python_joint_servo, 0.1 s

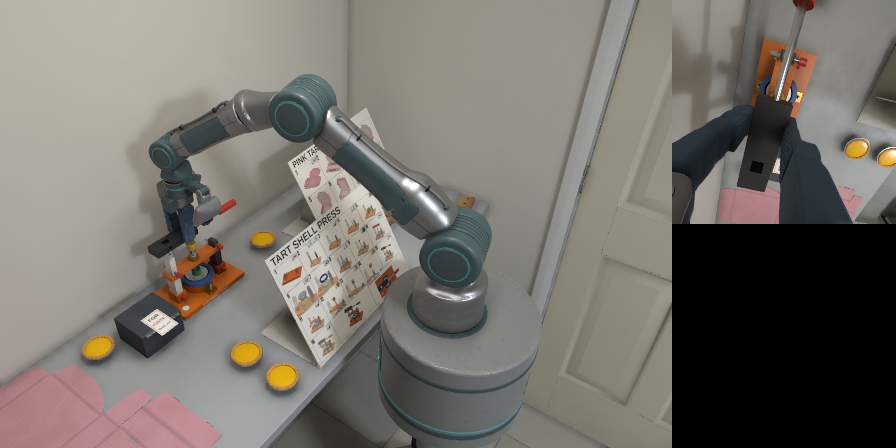R joints 6 48 74 0 58 -75, 699 -64 204, 1 0 -100, -94 35 -1, 38. Torso joints 310. Base. Camera -8 939 1119, 24 -76 -60, -96 -30 0
arm.servo_j([0.096, 0.834, 1.294, 0.001, 1.004, -1.314])
arm.gripper.move(0.038)
torso.move(0.310)
base.move(0.000, 0.000, 0.000)

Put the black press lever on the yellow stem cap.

arm.servo_j([0.096, 0.844, 1.281, -0.003, 1.013, -1.316])
arm.gripper.move(0.000)
